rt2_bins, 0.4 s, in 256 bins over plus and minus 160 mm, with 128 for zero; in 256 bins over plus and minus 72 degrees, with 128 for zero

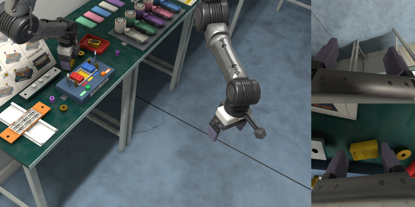R -157 -185 32, 0 0 -100, -79 62 0, 68. L 512 105 212, 0 0 -100, 0 -100 0, 94. Base. Camera 906 -474 1022, -53 39 -75, 48 87 12

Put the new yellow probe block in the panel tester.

0 127 128 121 128 128 128 147 128 128 128 128 128 128 0 128 128 128
